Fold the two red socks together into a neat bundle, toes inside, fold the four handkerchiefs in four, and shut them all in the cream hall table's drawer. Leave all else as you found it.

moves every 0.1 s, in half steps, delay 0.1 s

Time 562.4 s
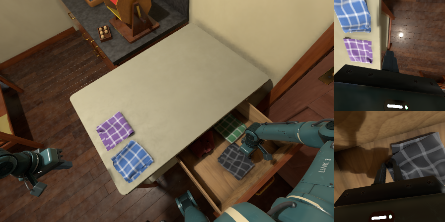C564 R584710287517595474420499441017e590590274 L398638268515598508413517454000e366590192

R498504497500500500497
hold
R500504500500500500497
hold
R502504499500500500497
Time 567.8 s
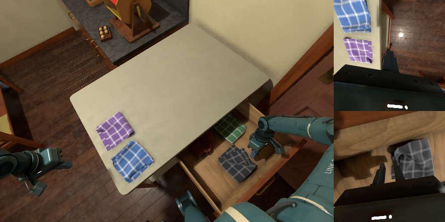C564 R587703286501592460418478448024e591587273 L398639268515598508413517454000e366590192

R486486528521498501500
R485488527521496501504
R486488528521496501500
R488488527520498502500
R492492519514500502500
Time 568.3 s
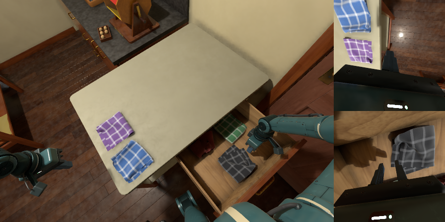C564 R584699294501598479420488442031e593580272 L398639268515598508413517454000e366590192

R496498505
hold
hold
R505520496504498489500
R509538495508496481500
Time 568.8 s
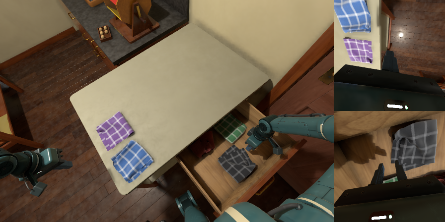C564 R583699295501599484420491441031e594578271 L398638268515598508413517454000e366590192

R506544495510496477500
R508540497511496479500
R503526498507498487500
hold
hold
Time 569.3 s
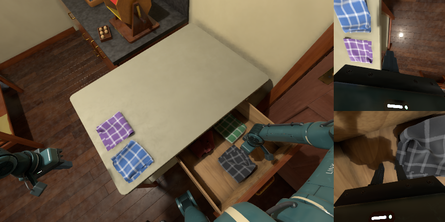C564 R585708294517598491421509439031e592586273 L398638268515598508413517454000e366590192

hold
R500502500
R500504500
R500506500
R500508500
R500508500
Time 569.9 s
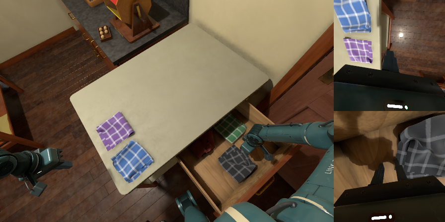C564 R585709294517598491421509439031e591587273 L398639268515598508413517453000e366590192

R500508500
R500508500
R500508500
R500500500
hold
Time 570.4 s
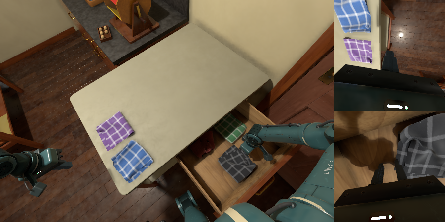C564 R585710294517598491421508439030e591588273 L398638268515598508413517454000e366590192

hold
hold
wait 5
R498502504
R493502508
R490502510
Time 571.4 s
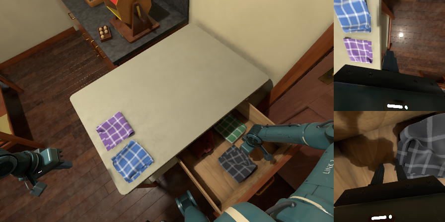C564 R585710295517598491421509439031e591588273 L398638268515598508413517454000e366590192

R490502510
R489502511
R487502513
R488502514
R490502513
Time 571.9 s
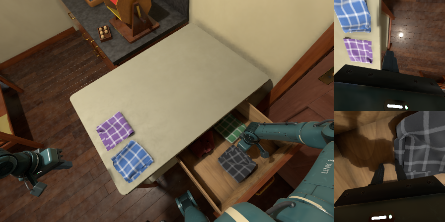C564 R582710297517598491421508439031e590590273 L398638268515598508413517454000e366590192

R491502512
R490502510
R492502509
R495502506
hold
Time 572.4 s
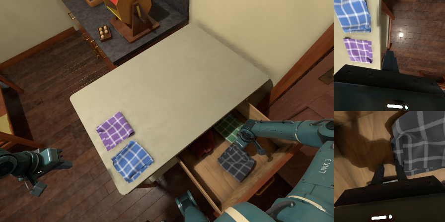C564 R579710300517598491421508439031e589591274 L398639268515598508413517454000e366590192

R498502501
hold
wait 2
R494468499503492500500
R487434500507484502503
R482422499510476503500
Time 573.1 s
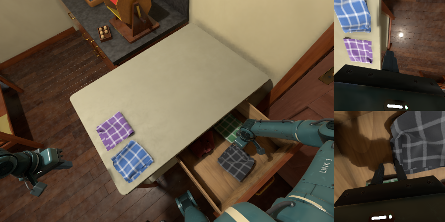C564 R578708300517598492423509437031e590589274 L399639269515598508413517453000e366590192

R475428497509468505500
R472430499511466507500
R472430499511466507503
R470438501508464504500
R468446502507464502500
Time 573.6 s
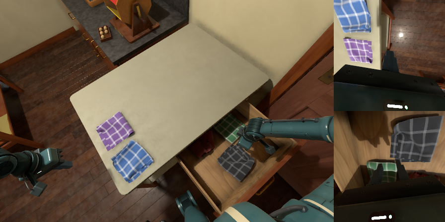C564 R572688300513599506443512419037e595570270 L398639268515598508413517453000e366590192

R468454505507464502500
R469458506507464502503
R468460507506464501500
R468460507506464501500
R468460507507464499500
